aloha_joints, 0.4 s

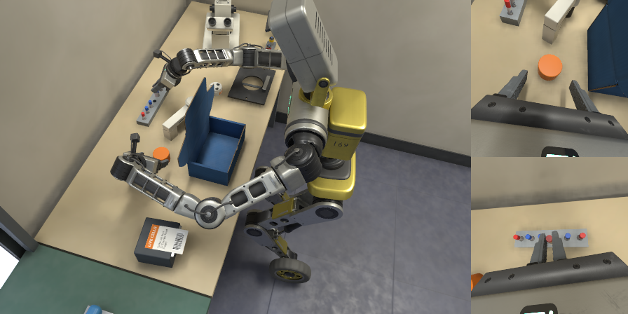R joints 63 26 -51 87 -144 80 39, 634 -141 101, 66 6 -75, 9 -100 0, 12. L joints 63 35 -47 63 -78 91 -75, 542 169 70, -9 -70 -71, -99 12 0, 84. Torso joints 318. Base. Camera 145 850 1112, 9 -58 -81, -98 -20 3
[1.104, 0.605, -0.829, 1.095, -1.356, 1.597, -1.309, 0.76, 1.095, 0.457, -0.895, 1.520, -2.517, 1.394, 0.677, 0.11, 0.318, 0.000, 0.000, 0.000]

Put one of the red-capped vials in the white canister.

[1.104, 0.605, -0.829, 1.095, -1.356, 1.597, -1.309, 0.76, 0.944, 0.796, -0.768, 1.928, -2.283, 1.386, 0.556, 0.08, 0.318, 0.000, 0.000, 0.000]
